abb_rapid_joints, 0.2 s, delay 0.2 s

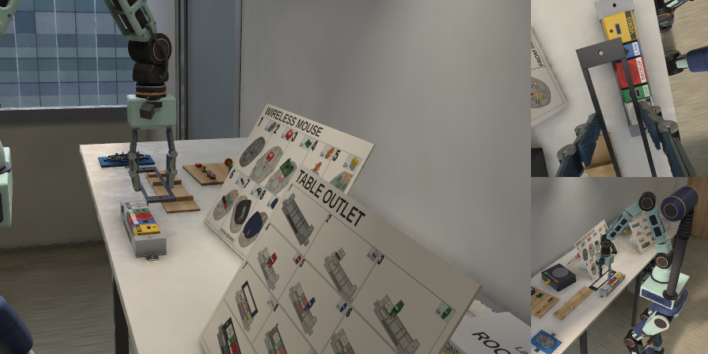R joints 1 21 23 127 -14 34 -56, 384 128 105, 1 1 -100, -100 2 -1, 59. Torso joints 375. Base. Camera 142 -1212 502, 34 90 -27, 94 -34 3
MoveAbsJ [0.7,20.9,23.0,127.1,-14.2,33.9,-56.4], vmax, fine, tool0;
g_MoveTo 58.7;
Set_torso [375.5];
Set_base [0.0,0.0,0.0];

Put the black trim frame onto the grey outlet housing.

MoveAbsJ [9.2,18.4,20.9,136.3,-14.6,27.2,-65.3], vmax, fine, tool0;
g_MoveTo 48.9;
Set_base [0.1,0.0,0.0];
